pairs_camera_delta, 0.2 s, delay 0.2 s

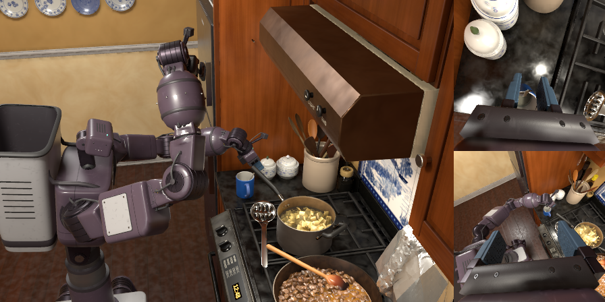R -124 -239 1469, 12 13 98, 99 6 -13, 94. L 133 64 2057, 52 68 52, 26 45 -85, 30. Camera 2139, -1 -86 -50

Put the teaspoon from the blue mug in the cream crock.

R: position x=+0 y=+0 z=+0 | L: position x=+0 y=+0 z=+0 rotation rx=+0.2 ry=+0.2 rz=+0.1 grip=-14
